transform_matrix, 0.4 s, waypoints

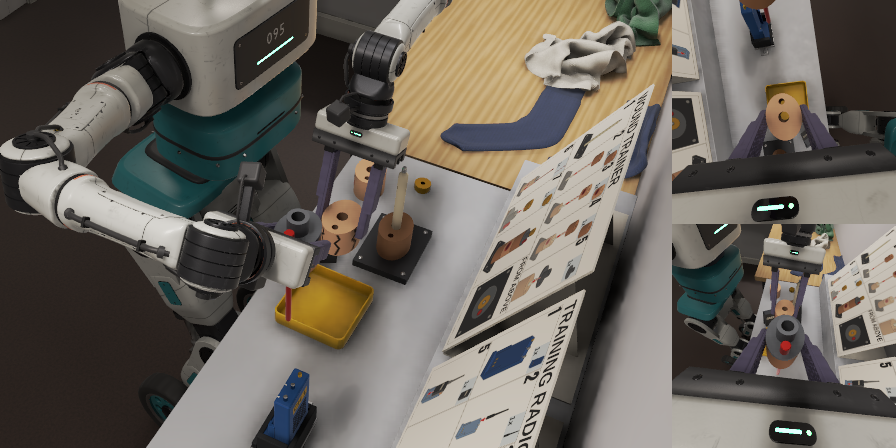R 440 -336 292, -13 75 -64, 99 16 0, 57. L 413 -187 189, 5 -33 -94, -99 -14 0, 57. Base. Camera 855 -932 1071, -36 60 -72, 83 56 5
right matrix: -0.100 0.987 -0.126 0.440 0.636 0.160 0.755 -0.336 0.765 -0.005 -0.644 0.292; gripper: 0.057
left matrix: 0.137 -0.990 0.046 0.413 -0.932 -0.144 -0.331 -0.187 0.335 0.003 -0.942 0.189; gripper: 0.057
base: 0.000 0.000 0.000

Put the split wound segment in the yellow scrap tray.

right matrix: -0.100 0.987 -0.126 0.439 0.635 0.161 0.756 -0.336 0.766 -0.004 -0.642 0.292; gripper: 0.047
left matrix: 0.136 -0.989 0.051 0.409 -0.930 -0.145 -0.337 -0.219 0.341 -0.001 -0.940 0.100; gripper: 0.047
